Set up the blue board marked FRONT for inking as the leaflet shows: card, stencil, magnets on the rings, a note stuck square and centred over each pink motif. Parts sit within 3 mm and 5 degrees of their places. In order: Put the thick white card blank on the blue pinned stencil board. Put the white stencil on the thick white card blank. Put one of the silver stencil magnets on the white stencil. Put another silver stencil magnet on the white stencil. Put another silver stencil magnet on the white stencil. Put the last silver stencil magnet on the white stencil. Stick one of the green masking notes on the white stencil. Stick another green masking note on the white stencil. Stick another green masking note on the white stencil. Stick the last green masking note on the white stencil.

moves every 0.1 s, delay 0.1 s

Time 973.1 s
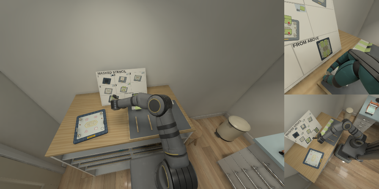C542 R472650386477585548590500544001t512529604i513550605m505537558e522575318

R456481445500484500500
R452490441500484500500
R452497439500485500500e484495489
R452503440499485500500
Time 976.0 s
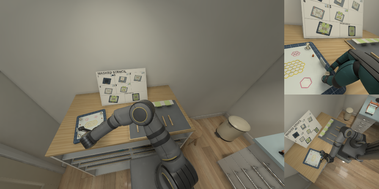C542 R431655335457585531557500582004t512528604i513552606m506537556e503575308

Rt500494500i499507500m500499503
Rt500495500
Rm500499503
Ri500500499m500500502
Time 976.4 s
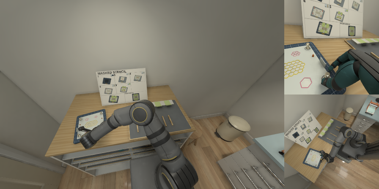C542 R431655335457585531557500582013t512522605i513558606m506536559e503575308

hold
Rm500501501
Rm500501501
Rm500501501
hold
R501497500m500500501
R503493499
R507488496
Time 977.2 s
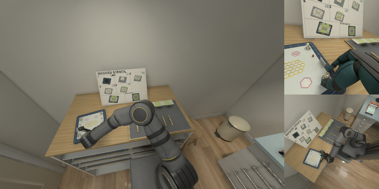C542 R431655335457585531557500582015t512520604i513559605m506536562e504575308

R519477489
R528469482
R526474483e523475489
R515486490
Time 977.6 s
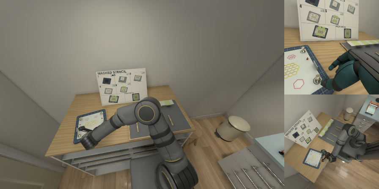C542 R437647331456584531557500582015t512520604i513559605m506536562e509569306

hold
hold
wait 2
Rt500496501i500505502m499500504
Rt500487502i500511502m499502517
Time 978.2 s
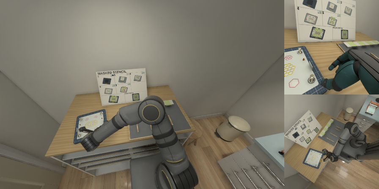C542 R439646330456585531557500582015t512520604i513559605m506536562e512566304

Rt500477500i502523500m498519535
Rt501475498i504523498m498547537
Rt501481497i504517497m498545524
Ri503509498m500531507
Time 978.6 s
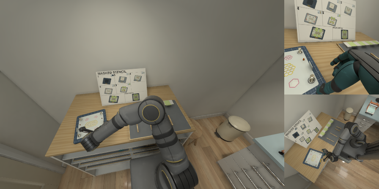C542 R439646330457585531557500582065t513496605i515583606m503565603e512566304

Ri502504499m501516500
hold
hold
R503498501500501500500t500502501i500498501m500500499
